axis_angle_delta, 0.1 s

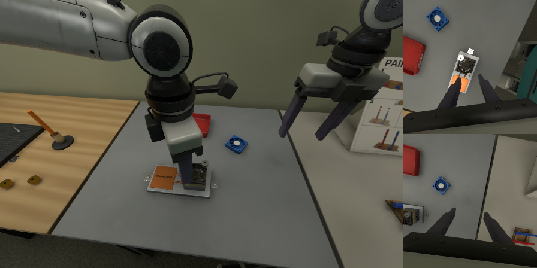R 408 -288 147, 0 1 -100, -18 -98 -1, 84. L 344 23 120, 0 1 -100, -95 -30 0, 51. Base. Head -4 46. Camera 150 -7 429, 69 -5 -72, -7 -100 0

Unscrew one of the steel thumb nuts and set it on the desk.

right position: 0.0 -0.3 0.0; rotation: -0.84 0.13 -0.52 0.6
left position: 0.0 -0.1 -1.5; rotation: -0.30 -0.03 -0.95 1.6
base: 0.0 0.0 0.0
